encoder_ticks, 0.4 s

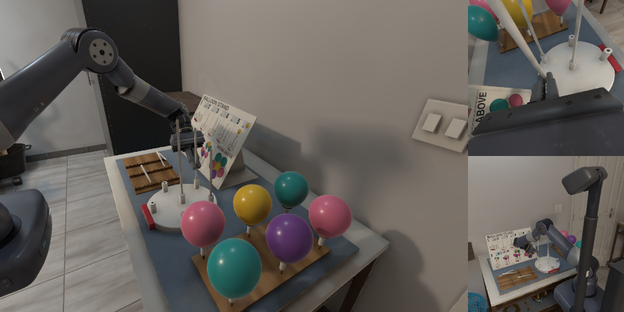R joints -25 66 57 -45 88 131, 588 73 967, -3 -79 -61, -100 3 0, 6. Torso joints 578. Base. Camera 321 -549 1340, 50 74 -45, 84 -54 5
1764,2796,2693,1536,3054,3541,6,578,0,0,2048

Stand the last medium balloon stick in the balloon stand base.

1763,2811,2690,1534,3049,3549,0,578,0,0,2048
